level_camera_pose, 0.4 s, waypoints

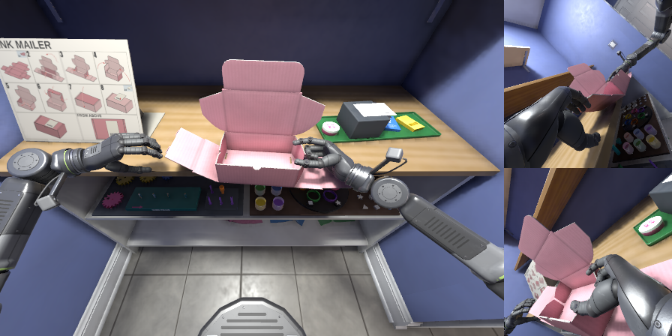R 127 349 358, -99 8 10, 10 -2 99, 40, tips 24 9 125, 19 84 126, 6 43 73, -10 40 65, -21 39 58. L -272 363 339, 67 66 34, -65 74 -15, 53, tips 15 -13 124, 21 -81 125, 4 -81 125, -13 -82 122, -28 -83 109. Base. Head 0 40. Camera 1267, 0 75 66, 100 0 0
R532587339401508510510498599040t500500500i500500500m500500500r500500500l500500500 L432591335567566534435574485053t500500500i500500500m500500500r500500500l500500500 B500500500 E500500

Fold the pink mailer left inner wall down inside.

R531590339401509509509500600043t491499500i496503499l501500500 L433597334567566533434574485053
